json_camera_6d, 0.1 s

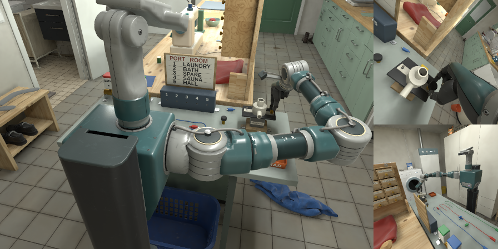R 362 -80 1065, -1 82 58, 12 -57 81, 13, tips 15 27 124, 16 67 125, 7 43 66, -9 40 58, -22 40 53. Base. Camera 1558, 0 -82 -58
{"arm": {"position": [0.362, -0.080, 1.065], "rotation": [-0.993, -0.073, 0.093, 0.118, -0.574, 0.810], "gripper": 0.013, "thumb": [0.015, 0.027, 0.124], "index": [0.016, 0.067, 0.125], "middle": [0.007, 0.043, 0.066], "ring": [-0.009, 0.040, 0.058], "little": [-0.022, 0.040, 0.053]}, "base": [0.000, 0.000, 0.000]}

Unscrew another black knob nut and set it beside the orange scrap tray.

{"arm": {"position": [0.361, -0.081, 1.065], "rotation": [-0.855, -0.305, 0.420, 0.519, -0.493, 0.698], "gripper": 0.013, "thumb": [0.015, 0.027, 0.124], "index": [0.016, 0.067, 0.125], "middle": [0.007, 0.043, 0.066], "ring": [-0.010, 0.040, 0.058], "little": [-0.021, 0.040, 0.053]}, "base": [0.000, 0.000, 0.000]}
